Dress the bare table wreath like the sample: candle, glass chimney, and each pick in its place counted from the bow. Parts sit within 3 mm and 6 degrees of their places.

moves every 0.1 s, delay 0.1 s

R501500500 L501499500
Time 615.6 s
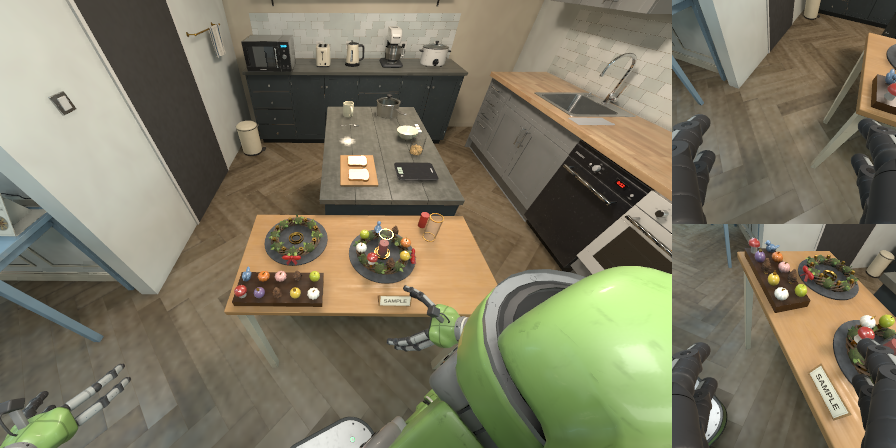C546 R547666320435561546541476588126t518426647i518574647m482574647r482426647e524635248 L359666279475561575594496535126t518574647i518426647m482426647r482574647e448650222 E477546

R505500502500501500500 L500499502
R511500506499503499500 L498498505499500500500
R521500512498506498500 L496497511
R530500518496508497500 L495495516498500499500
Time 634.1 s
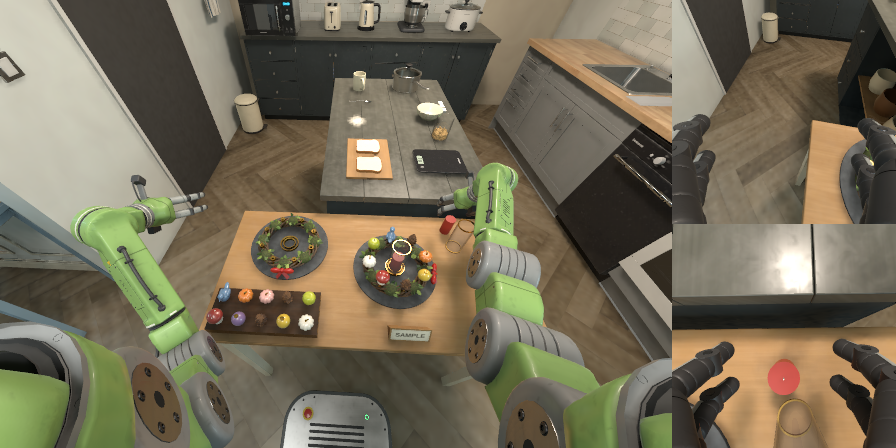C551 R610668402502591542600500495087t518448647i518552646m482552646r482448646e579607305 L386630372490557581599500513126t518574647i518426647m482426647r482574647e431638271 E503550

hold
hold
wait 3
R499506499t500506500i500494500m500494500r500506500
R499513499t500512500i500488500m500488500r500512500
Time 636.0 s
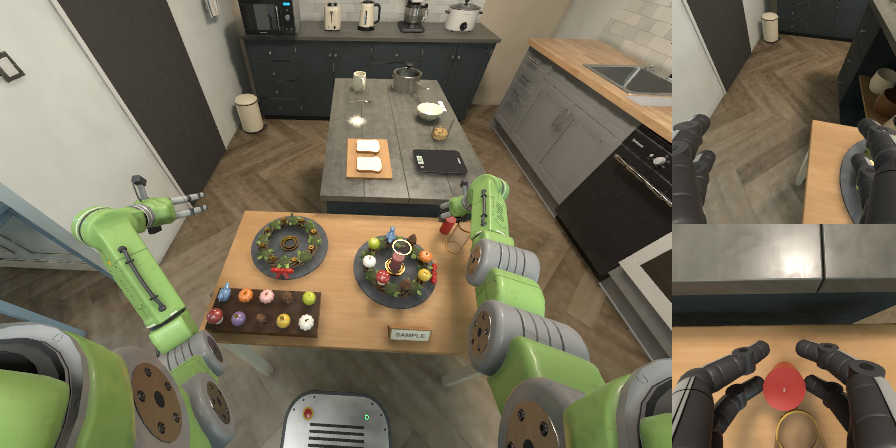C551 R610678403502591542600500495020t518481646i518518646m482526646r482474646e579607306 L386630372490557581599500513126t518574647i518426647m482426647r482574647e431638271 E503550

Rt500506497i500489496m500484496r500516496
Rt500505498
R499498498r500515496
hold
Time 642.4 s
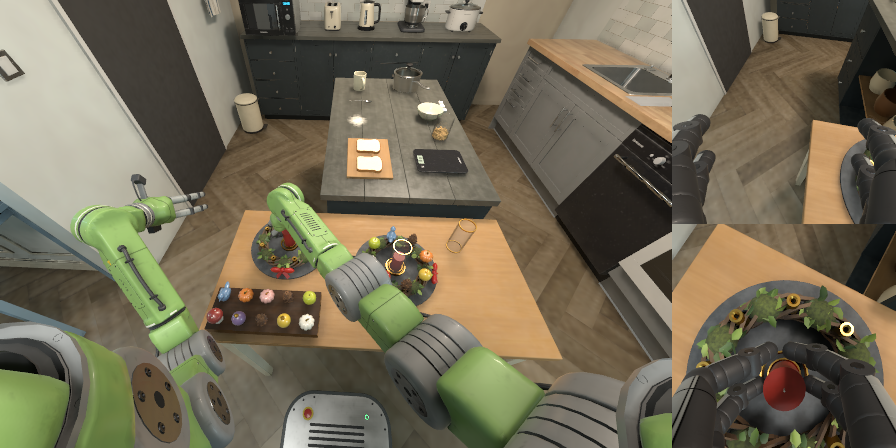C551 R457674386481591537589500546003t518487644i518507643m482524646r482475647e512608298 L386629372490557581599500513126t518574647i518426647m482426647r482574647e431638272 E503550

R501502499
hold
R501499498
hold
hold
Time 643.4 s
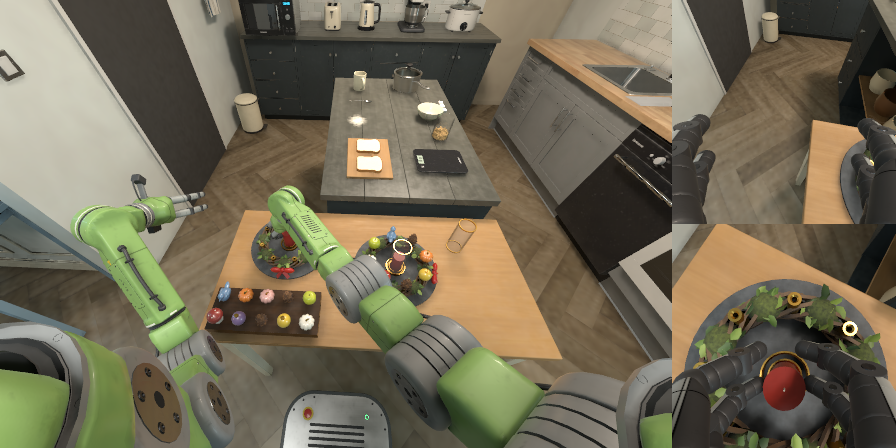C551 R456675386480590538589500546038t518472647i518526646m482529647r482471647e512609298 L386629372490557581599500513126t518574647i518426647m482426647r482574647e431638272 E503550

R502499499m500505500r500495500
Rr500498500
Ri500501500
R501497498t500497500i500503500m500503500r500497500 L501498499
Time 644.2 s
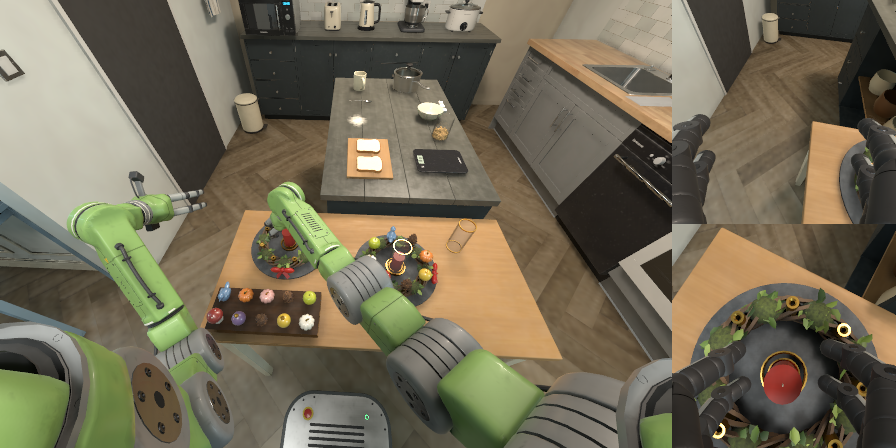C551 R459669386480590539589500545077t518453647i518546647m482545647r482454647e514610296 L386627372490557581599500513126t518574647i518426647m482426647r482574647e431637272 E503550

R539478498503503502500t500485500i500516500m500516500r500484500 L500506498
R549483498504503502500e529525485 Le500500500
R556489498504503502500
R557492497504503502500
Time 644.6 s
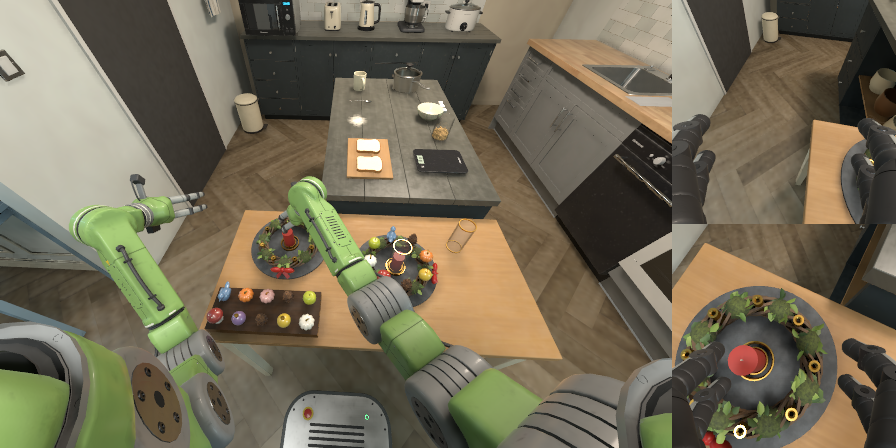C551 R477662385479587545591500542106t518438647i518561647m482561647r482439647e525620289 L386629372490557581599500513126t518574647i518426647m482426647r482574647e431637272 E503550

R557494498505504502500
R557496498505504502500
R557496498505504501500
R557496497505504501500 L501499499
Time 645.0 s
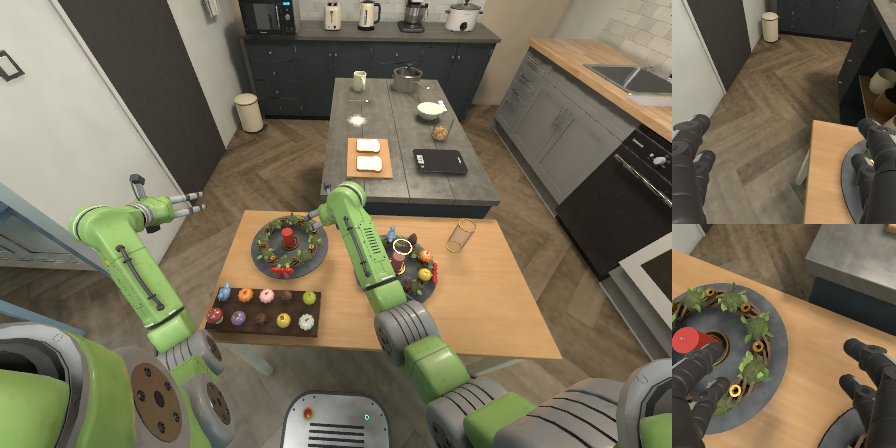C551 R500659385479583552593500537107t518438647i518561647m482561647r482438647e537627281 L386629372490557581599500513126t518574647i518426647m482426647r482574647e431637272 E503550

R557496497505504502500
R556496497505504502500
R557496498505504501500
R557496498504504501500
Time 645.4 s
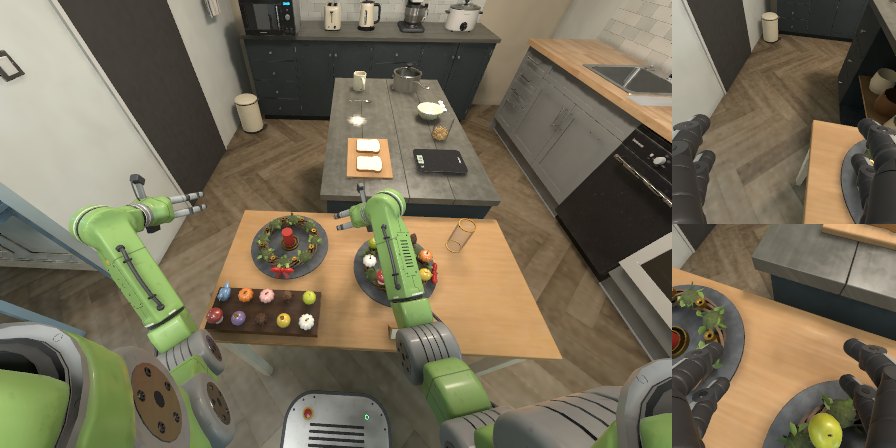C551 R523658384480578559595500532107t518438647i518561647m482561647r482438647e546632274 L386629373490557581599500513126t518574647i518426647m482426647r482574647e431637272 E503550

R556496498504503501500
R556496497505503501500
R556496497506504501500
R556496497505504502500
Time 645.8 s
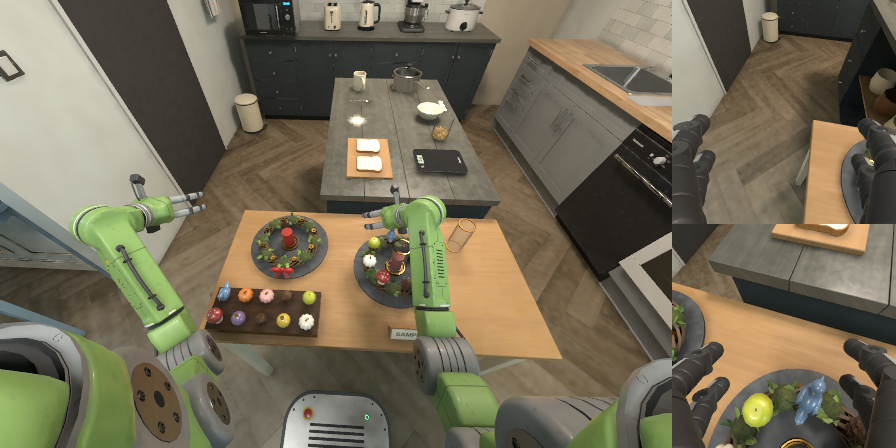C551 R547656383481574565596500528107t518438647i518561647m482561647r482438647e553634269 L386629373490557581599500513126t518574647i518426647m482426647r482574647e431637272 E503550

R556496498505504502500
R557496498505504501500
R557497497505504500500
R556496497505504501500
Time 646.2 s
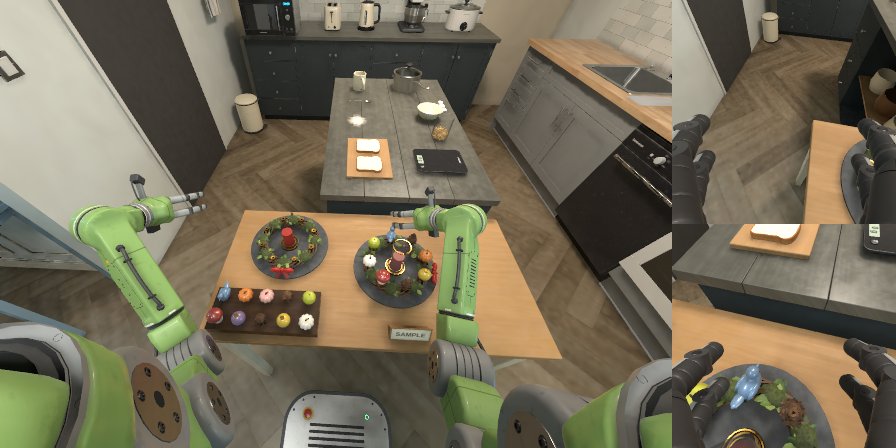C551 R570654383483568571597500523107t518438647i518561647m482561647r482438647e559634267 L386629373490557581599500513126t518574647i518426647m482426647r482574647e430637272 E503550

R556496497506504501500
R555496497506504501500
R556496497505504501500
R554495498505504500500
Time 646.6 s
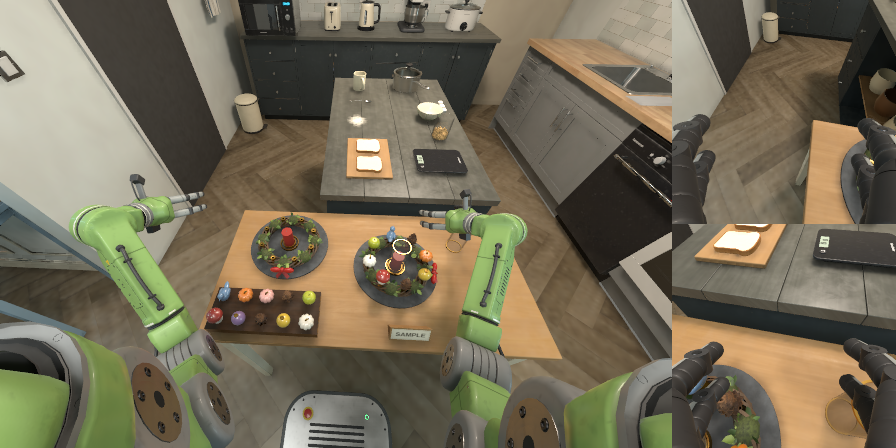C551 R593653382486562577598501518107t518438647i518561647m482561647r482438647e566633268 L386629373490557581599500513126t518574647i518426647m482426647r482574647e430637272 E503550

R548497498504504500500
R540497498504503500500
R530497498503502500500
R520498498502502500500
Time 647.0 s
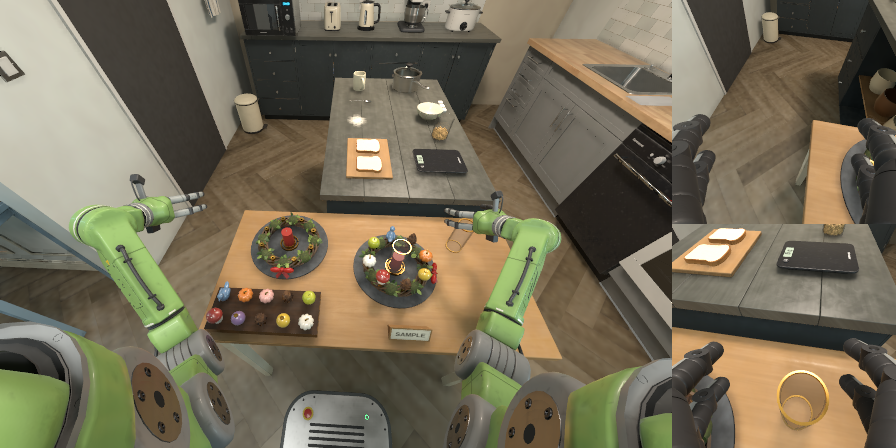C551 R610652382489558581599500514107t518438647i518561647m482561647r482438647e573632270 L385629373490557581599500513126t518574647i518426647m482426647r482574647e430637272 E503550

R510498498
hold
R499499499
hold
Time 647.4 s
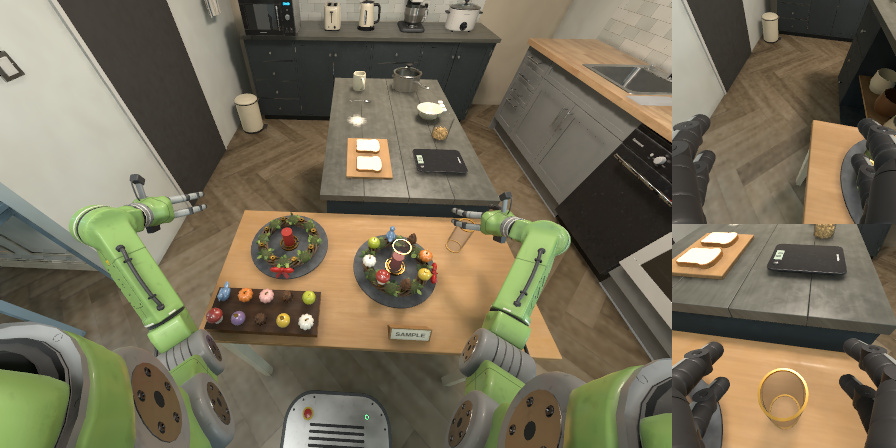C551 R613651382490557581599500513107t518438647i518561647m482561647r482438647e574631270 L385629373490557581599500513126t518574647i518426647m482426647r482574647e430637272 E503550

hold
hold
R499500499 L500499499
hold
R499500500
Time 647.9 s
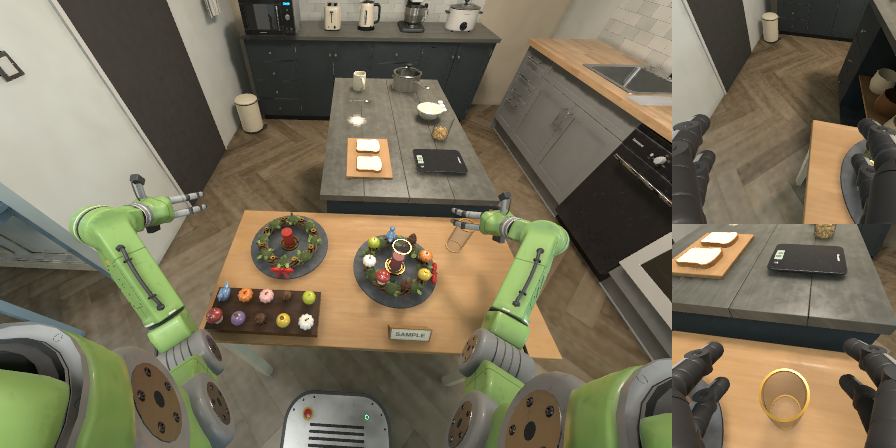C551 R613652382490557581599500513107t518438647i518561647m482561647r482438647e574632270 L385629373490557581599500513126t518574647i518426647m482426647r482574647e430637272 E503550

hold
hold
R500501498t500502500
R500508498t500507500i500495500m500495500r500505500
R500516498t500512500i500489500m500489500r500511500
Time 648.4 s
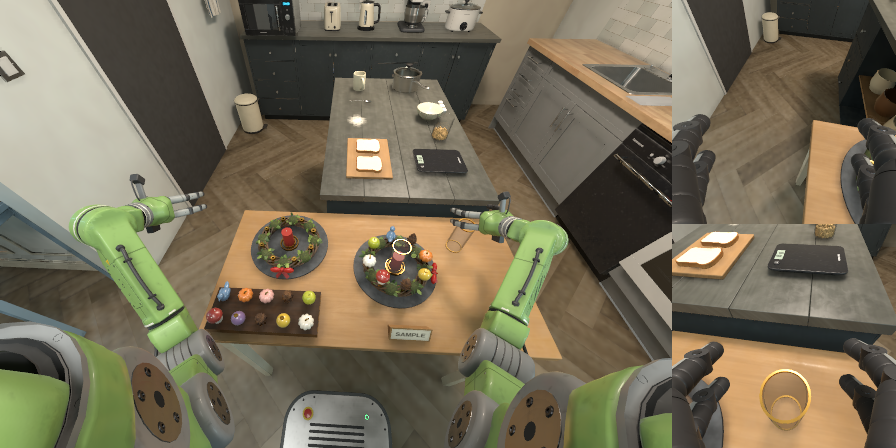C551 R612652382490557581599500513106t518439647i518561647m482561647r482439647e574632270 L385629373490557581599500513126t518574647i518426647m482426647r482574647e430637272 E503550

R500521499i500489500m500489500r500511500
R500522499t500507500i500489500m500489500r500511500
R500518499i500489500m500489500r500511500
R500512499t500504500i500489500m500489500r500511500
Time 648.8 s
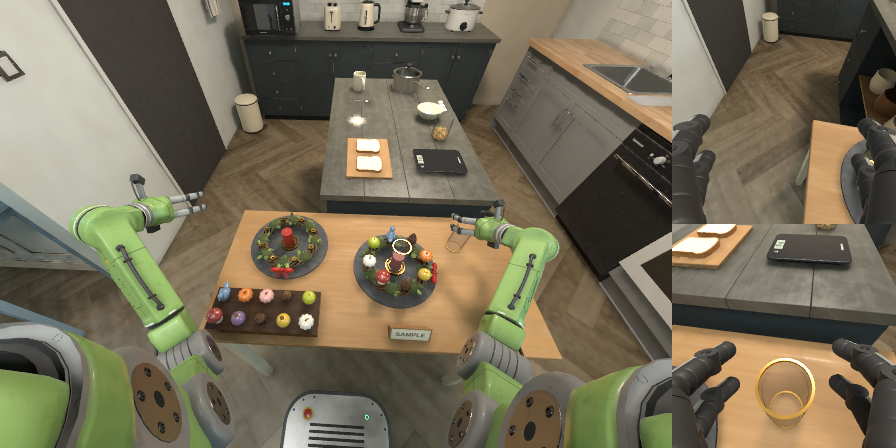C551 R612661382490558581599500513081t518451647i518548647m482548647r482452647e573634269 L385629373490557581599500513126t518574647i518426647m482426647r482574647e430637272 E503550

Rt500505500i500489500m500488500r500511500
Rt500507500i500488500m500488500r500512500
Rt500508500i500488500m500488500r500512500
Rt500509500i500495500m500499500r500505500
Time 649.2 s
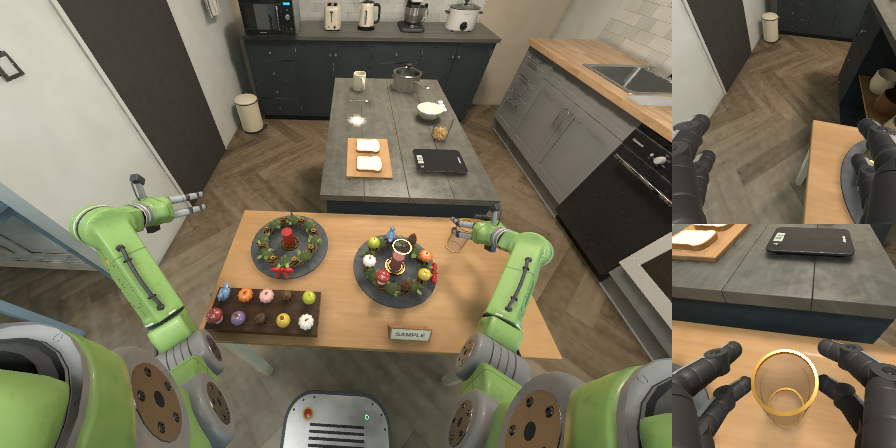C551 R612663382490557581599500513061t518458647i518535647m482535647r482465647e573634269 L385629373490557581599500513126t518574647i518426647m482426647r482574647e430637272 E503550

Rt500512499i500494499m500501499r500500499
Rt500505499i500498499m500497499r500503499
Rt500501499i500493498m500491498r500508498
Rt500502499i500489497m500485497r500514497
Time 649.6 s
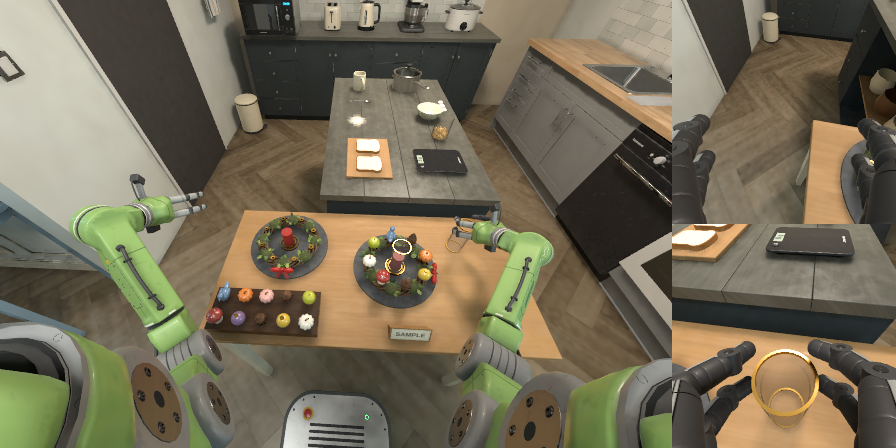C551 R612663382490557581599500513044t518468646i518528646m482536647r482465647e573634269 L385629373490557581599500513126t518574647i518426647m482426647r482574647e430637272 E503550

Rt500504499i500488497m500484497r500515497
R500495498
R500487499i500497500
R499475499
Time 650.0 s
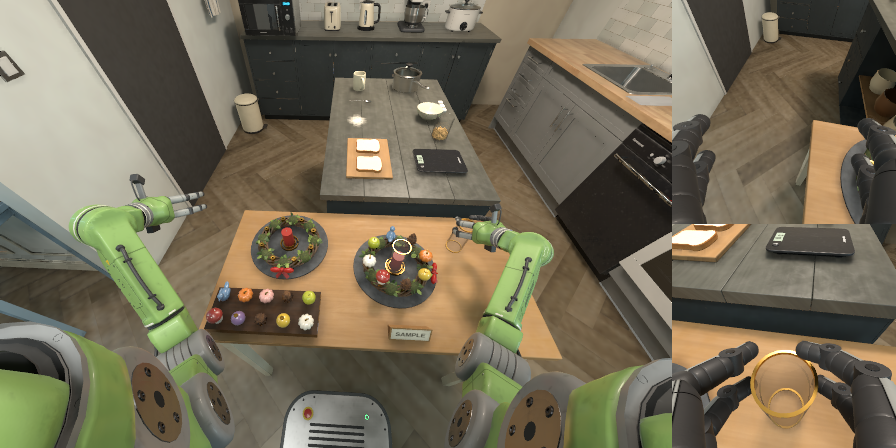C551 R612662382490557581599500512030t518471645i518517643m482534646r482466646e573634269 L385629373490557581599500513126t518574647i518426647m482426647r482574647e430637272 E503550

R496466499
R491458499
R484452499
R474452499
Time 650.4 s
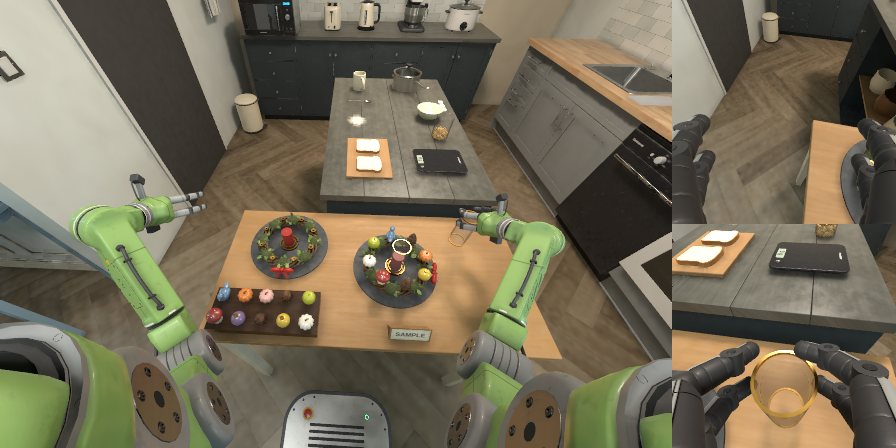C551 R610648382490557581599500512029t518471645i518517644m482534646r482466646e572630270 L385629373490557581599500513126t518574647i518426647m482426647r482574647e430637272 E503550

R463458500
R454468500
R449478500
R445487500
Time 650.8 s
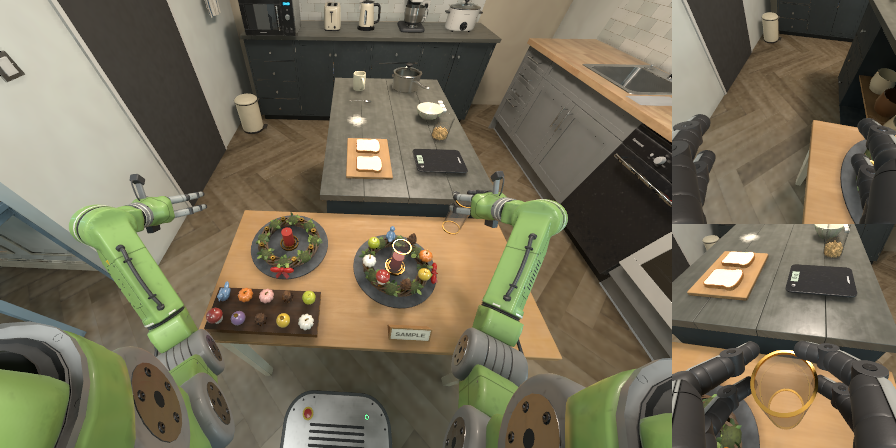C551 R594632382490557581599500512029t518471645i518517644m482534646r482466646e566629269 L385629373490557581599500513126t518574647i518426647m482426647r482574647e430637272 E503550

R444493500
R444496499
R444497499
R444498499
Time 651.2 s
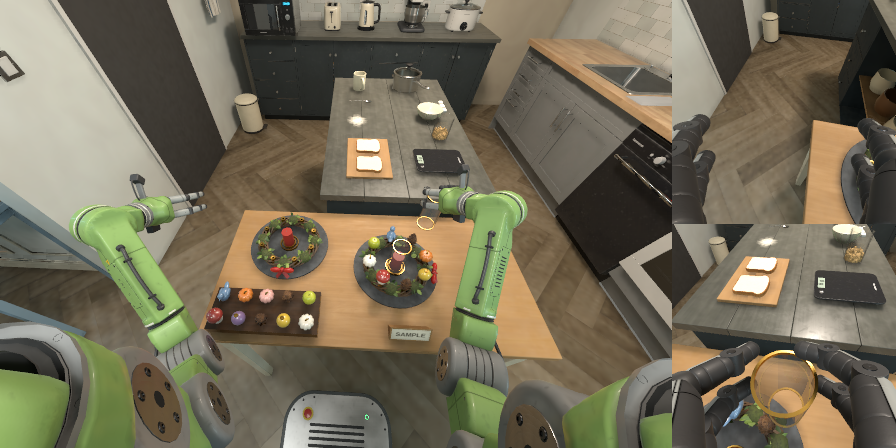C551 R571630382490557581599500512029t518471645i518517644m482534646r482466646e557630265 L386629373490557581599500513126t518574647i518426647m482426647r482574647e430637272 E503550

R443498500e483504497
R444498500e485504500
R444499499
R444498499
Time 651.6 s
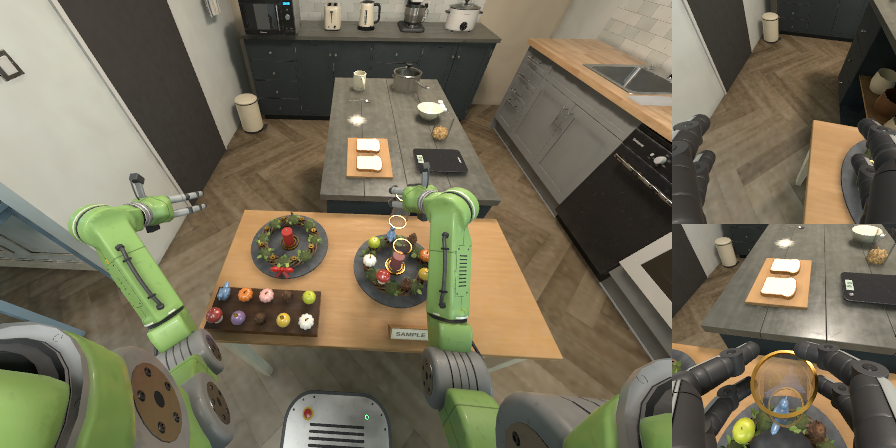C551 R547628383490557581599500512029t518471645i518517644m482534646r482466646e551630265 L386628373490557581599500513126t518574647i518426647m482426647r482574647e430637273 E503550

R444498499
R444497499
R444498499
R444498500
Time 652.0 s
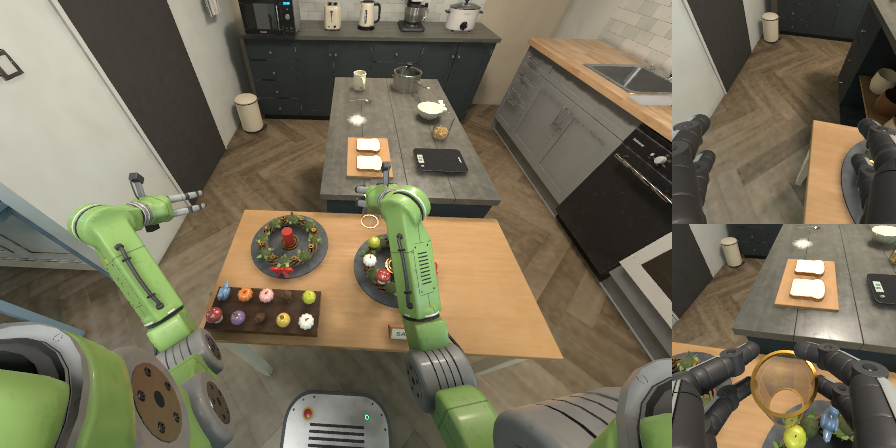C551 R523628383490557581599500512029t518471645i518517644m482534646r482466646e544629267 L386628373490557581599500513126t518574647i518426647m482426647r482574647e430637272 E503550

R445498500
R445498499
R444498499
R444498499
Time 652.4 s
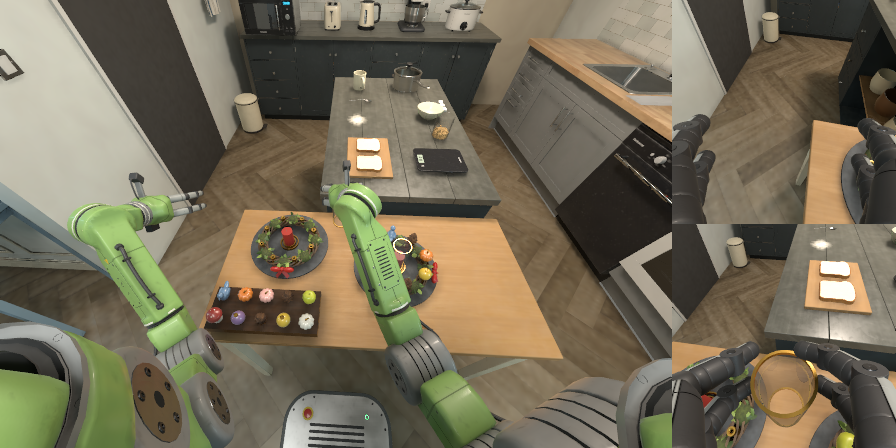C551 R500628384490558581599500512029t518471645i518517644m482534646r482466646e534626271 L386628373490557581599500513126t518574647i518426647m482426647r482574647e430637272 E503550

R445498499
R445500499
R446503499
R449509499
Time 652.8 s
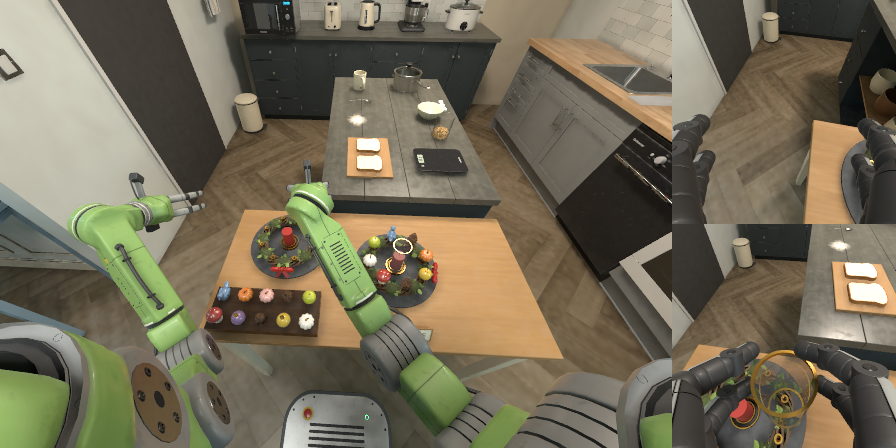C551 R476628384490558581599500512029t518471645i518517644m482534646r482466646e523621276 L386628373490557581599500513126t518574647i518426647m482426647r482574647e431637272 E503550

R453516499
R465525498
R482534498
R495540498
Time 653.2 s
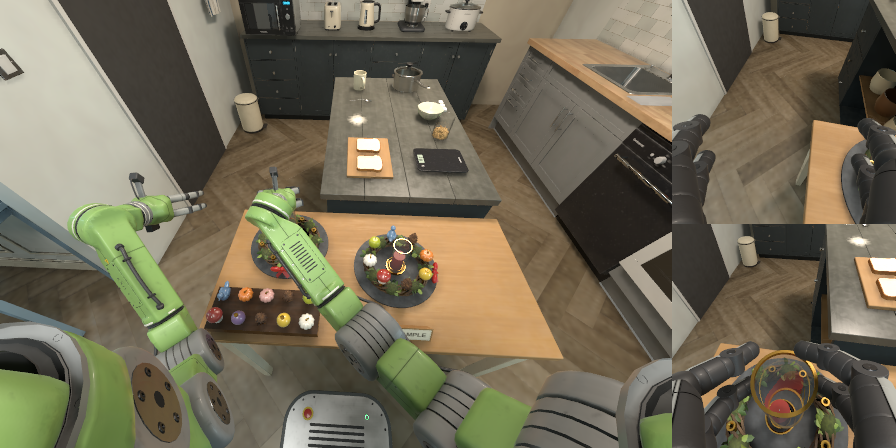C551 R458636384490558581599500512029t518471645i518517644m482534646r482466646e516620278 L386628373490557581599500513126t518574647i518426647m482426647r482574647e431637272 E503550

R501541499
R502535499
R502526499
R501515498
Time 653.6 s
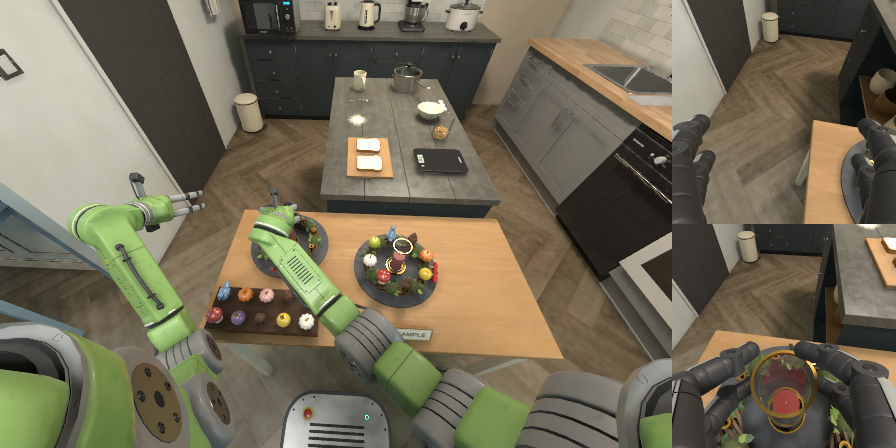C551 R457652384490558581599500512029t518471645i518517644m482534646r482466646e516624276 L386628373490557581599500513126t518574647i518426647m482426647r482574647e431637272 E503550

R501506498
hold
hold
hold
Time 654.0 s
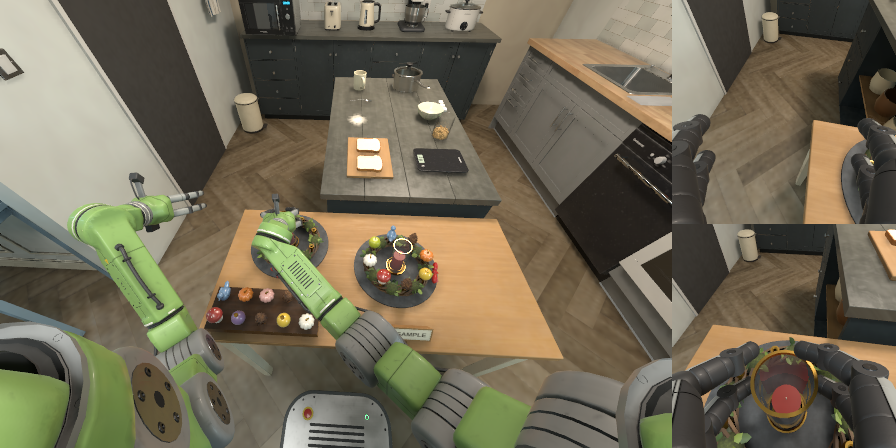C551 R458655384490558581599500513029t518471645i518517644m482534646r482466646e517625276 L386628373490557581599500513126t518574647i518426647m482426647r482574647e431637272 E503550

hold
hold
R502498499
hold
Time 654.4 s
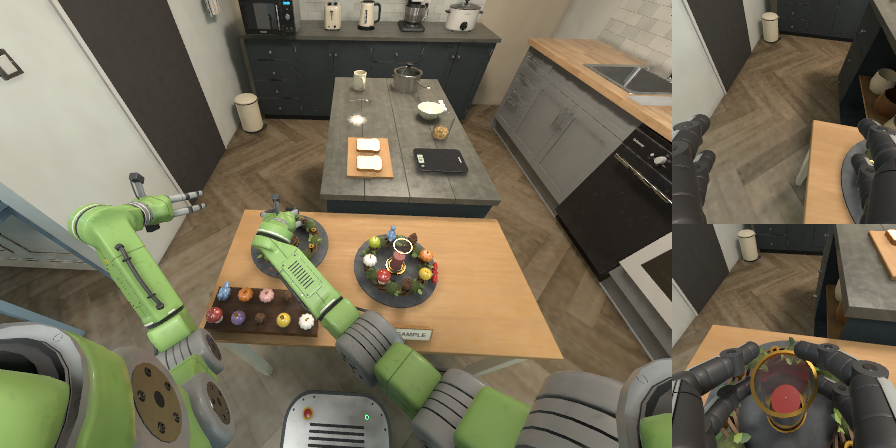C551 R458655384490558581599500513029t518471645i518517644m482534646r482466646e517625276 L386628373490557581599500513126t518574647i518426647m482426647r482574647e431637272 E503550

R502498499
hold
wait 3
R501500498
R501502498
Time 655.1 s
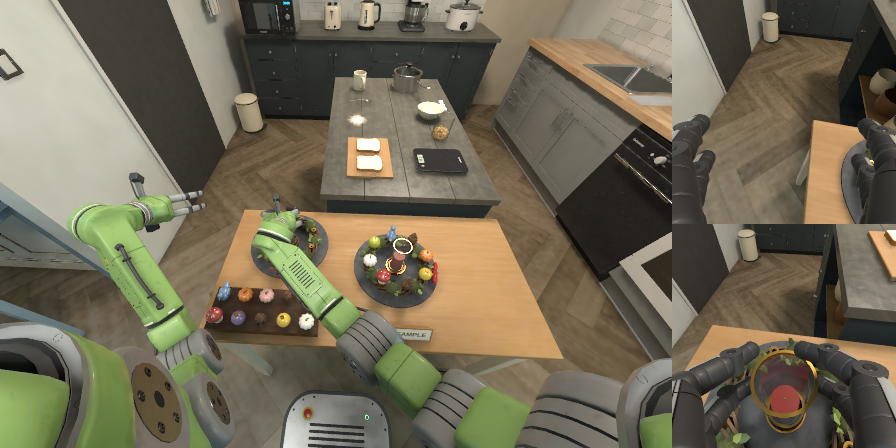C551 R458655384490558581599500513029t518471645i518517644m482534646r482466646e517625276 L386628373490557581599500513126t518574647i518426647m482426647r482574647e431637272 E503550

R501504498
R501505498
R501505499
R501505499
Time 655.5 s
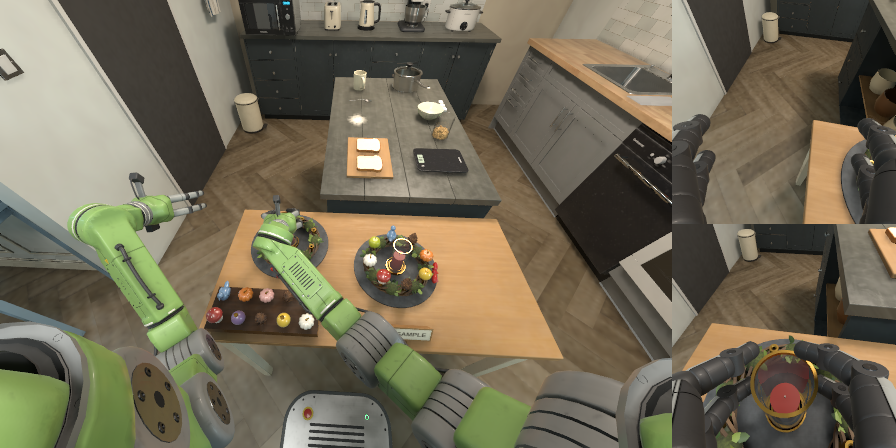C551 R458657384490558581599500513029t518471645i518517644m482534646r482466646e517625276 L386628373490557581599500513126t518574647i518426647m482426647r482574647e431637272 E503550

R501504499
R501504498
R501504499
hold
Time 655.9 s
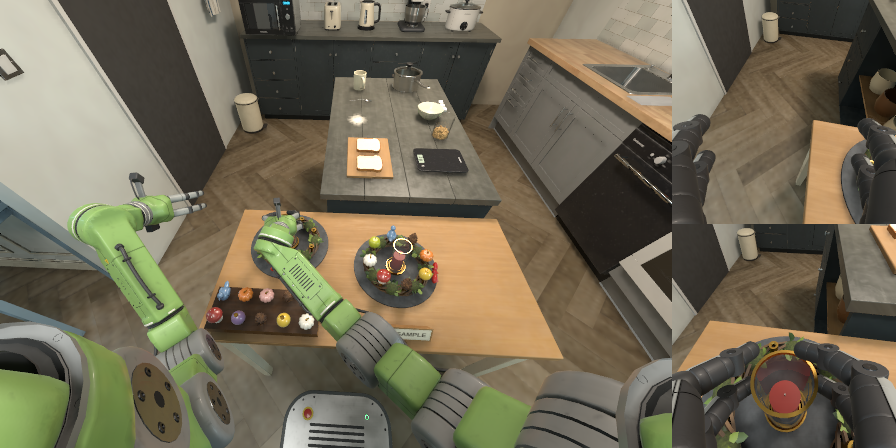C551 R458660384490558581599500513029t518471645i518517644m482534646r482466646e517626276 L386628373490557581599500513126t518574647i518426647m482426647r482574647e431637272 E503550

R501500499
hold
hold
R501499498501500500500
Rt500497501i500505501m500490499r500510499
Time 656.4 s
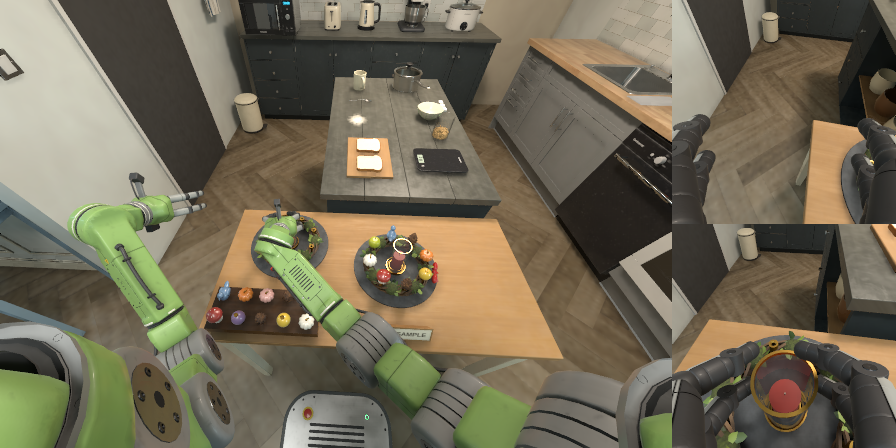C551 R458660384490557581599500513029t518471645i518517644m482534646r482466646e517626276 L386628373490557581599500513126t518574647i518426647m482426647r482574647e431637272 E503550

Rt500491501i500516502m500501500r500499500
Rt500487501i500524502m500507500r500492500
Rt500489501i500521502m500509500r500491500
Rr500492500
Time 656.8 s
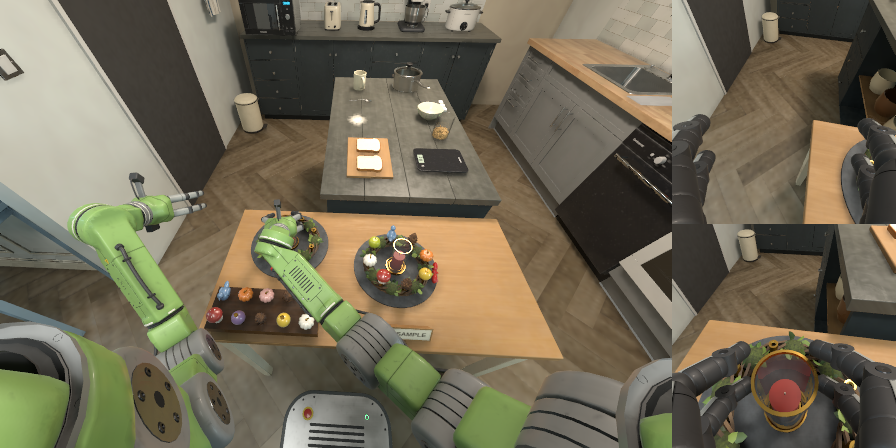C551 R458660384490557582599500513062t518459647i518537646m482540647r482460647e517626276 L386628373490557581599500513126t518574647i518426647m482426647r482574647e431637272 E503550

Rt500498500m500504500r500497500
R501495499m500501500e500494501 L501496500e500494500
R501488499501499500500e500494501 L500491501
R501479498501496500500e503496499 L497490506
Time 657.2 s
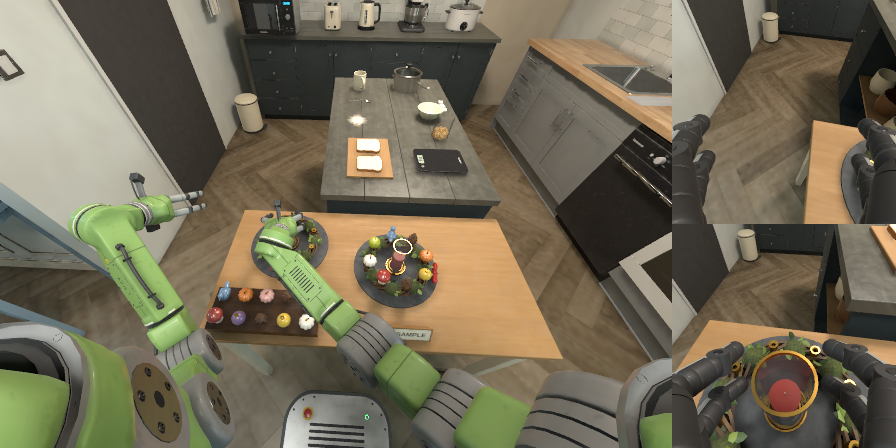C551 R458660384489556582599500513069t518457647i518543647m482543647r482457647e517626276 L386628373490557581599500513126t518574647i518426647m482426647r482574647e431637272 E503550

R500475495500491500500e507499497 L493496513
R497472491500487500500 L490500520
R494477484499484500500 L489504523
R492486479499482500500 L490505521
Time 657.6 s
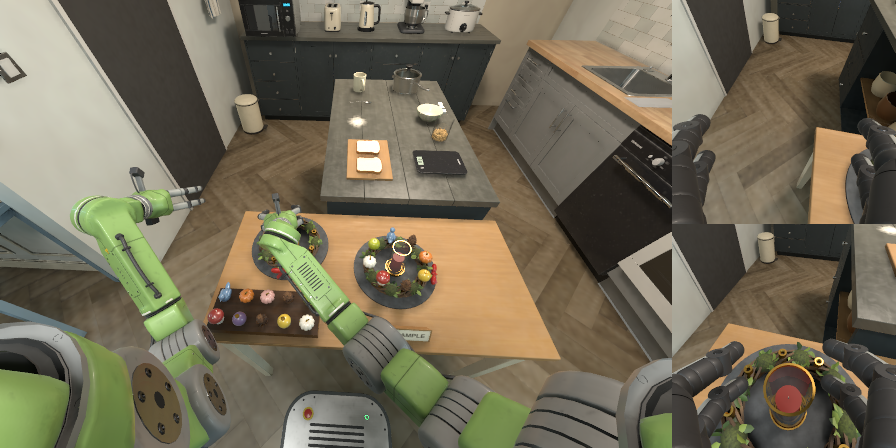C551 R456651380476557579596500529069t518457647i518543647m482543647r482457647e521628273 L382629381490558581599500513126t518574647i518426647m482426647r482574647e427634278 E503550

R491493476500482500500 L492504516
R490501475500482500500 L496501509
R490505475500481500500
R490508476500481501500
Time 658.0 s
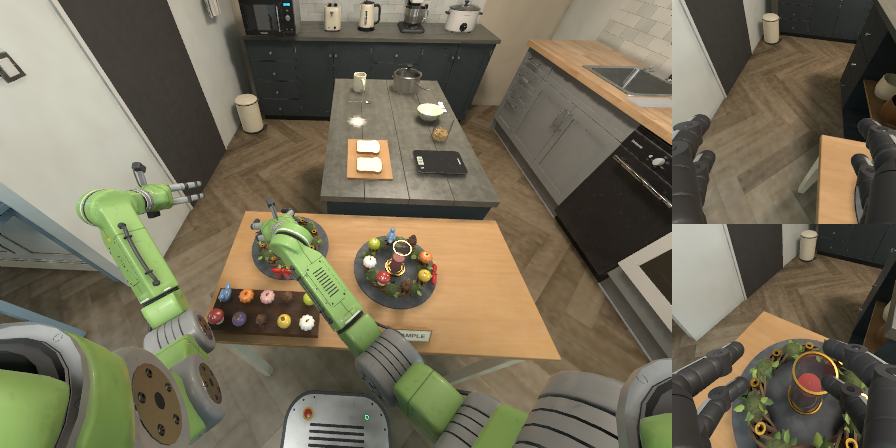C551 R451650370456557569584499554069t518457647i518543647m482543647r482457647e527630268 L379631386490558581599500513126t518574647i518426647m482426647r482574647e426633281 E503550

R490508476500481501500 L501498499
R490509476500481500500
R490509477500481500500
R490509477499481500500
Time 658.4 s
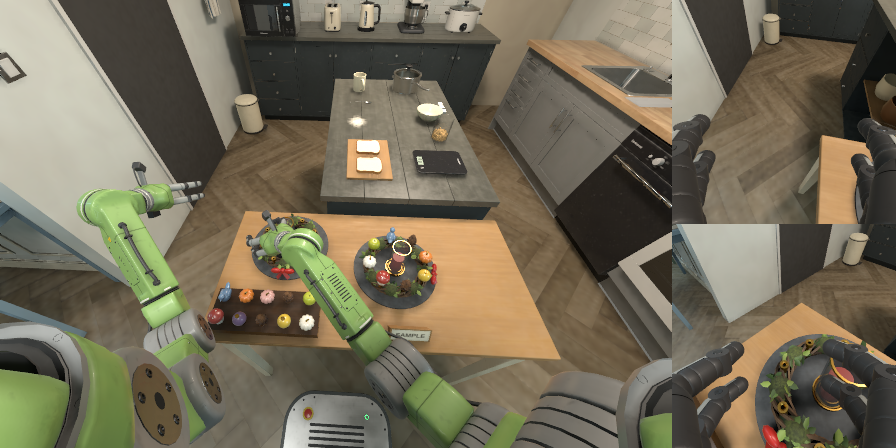C551 R446654360439557555567499574069t518457647i518543647m482543647r482457647e530633265 L379631386490557581599500513126t518574647i518426647m482426647r482574647e425633281 E503550

R490509476499481500500
R490509476500481500500
R490509476500482500500
R490509476500482500500
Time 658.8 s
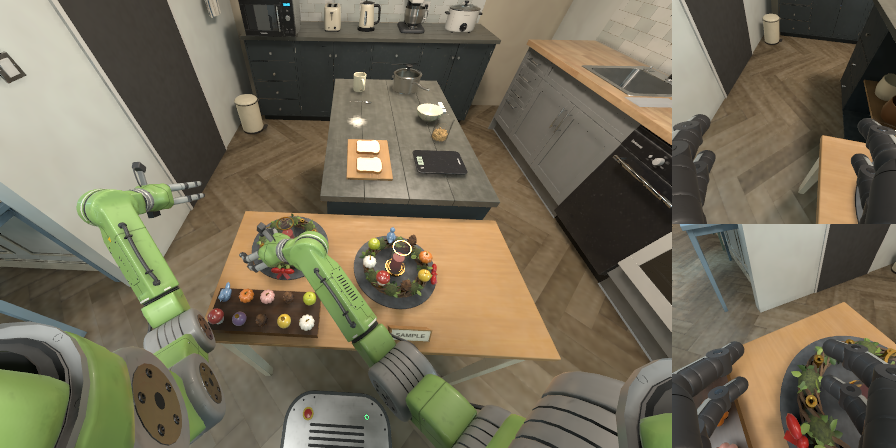C551 R441658350427557538546500589069t518457647i518543647m482543647r482457647e532634265 L379630386490557581599500513126t518574647i518426647m482426647r482574647e425633281 E503550

R490509476500481500500
R490509477499481501500
R490509477499481501500
R490509476500481500500
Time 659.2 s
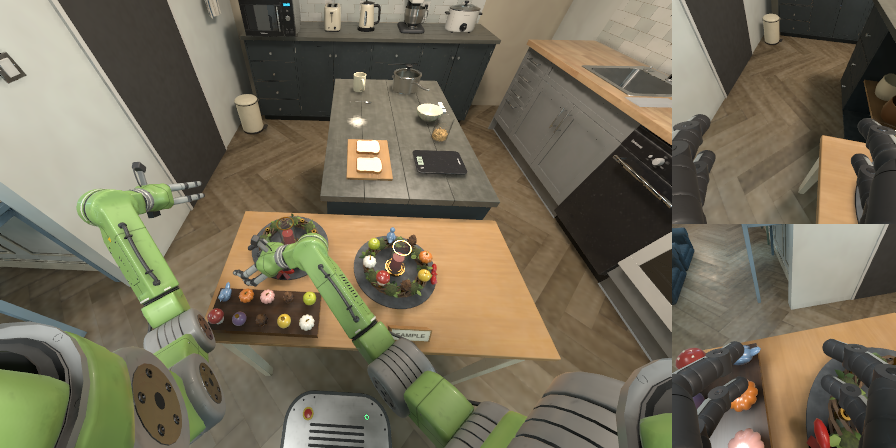C551 R436663340420557516520500598069t518457647i518543647m482543647r482457647e531634267 L379630386490557581599500513126t518574647i518426647m482426647r482574647e425633281 E503550

R490508476500482500500
R491508478500483500500
R492506481500485500500
R494505485500488500500
